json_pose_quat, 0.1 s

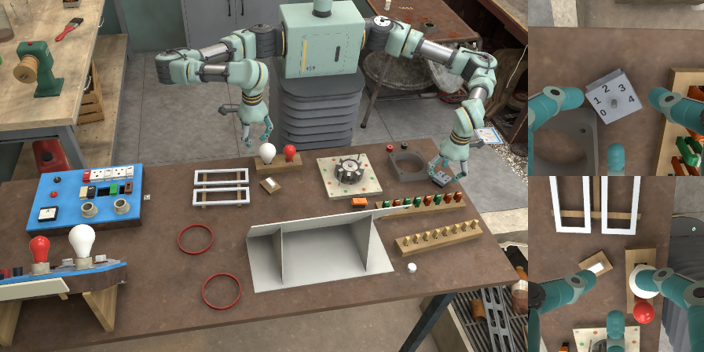R 389 -291 1003, -1 0 -100, -84 54 1, 42, tips 0 -29 147, 25 14 146, -25 14 146. L 499 359 861, 0 1 -100, 85 52 0, 67, tips 0 41 147, 36 -21 147, -36 -21 147. Base. Camera 1391 -407 1903, -67 10 -73, 14 99 1
{"right": {"position": [0.389, -0.291, 1.003], "rotation": [0.003, 0.481, -0.877, -0.004], "gripper": 0.042, "thumb": [0.000, -0.029, 0.147], "index": [0.025, 0.014, 0.146], "middle": [-0.025, 0.014, 0.146]}, "left": {"position": [0.499, 0.359, 0.861], "rotation": [0.002, -0.488, -0.873, -0.003], "gripper": 0.067, "thumb": [0.000, 0.041, 0.147], "index": [0.036, -0.021, 0.147], "middle": [-0.036, -0.021, 0.147]}, "base": [0.000, 0.000, 0.000]}

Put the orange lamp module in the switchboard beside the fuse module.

{"left": {"position": [0.495, 0.362, 0.846], "rotation": [0.003, -0.494, -0.870, -0.003], "gripper": 0.066, "thumb": [0.000, 0.042, 0.147], "index": [0.035, -0.021, 0.147]}}
